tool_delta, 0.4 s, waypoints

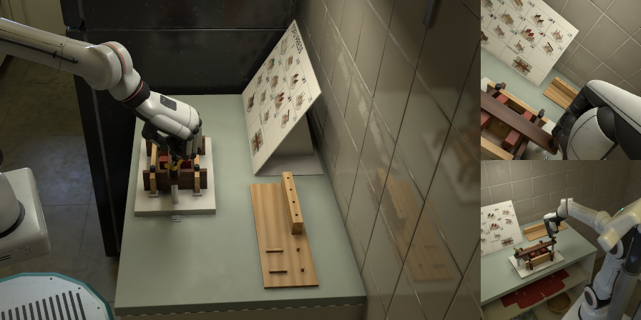R -121 796 999, -1 100 1, 100 1 8, 0, tips 29 62 114, 25 63 175, 9 62 106, -14 57 94, -32 55 85. Base. Camera 950, 2 62 78, 100 -3 0

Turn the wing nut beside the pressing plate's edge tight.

R513491490499499500500t500501500i494534507m500500501r500500500l500500500 B500499499
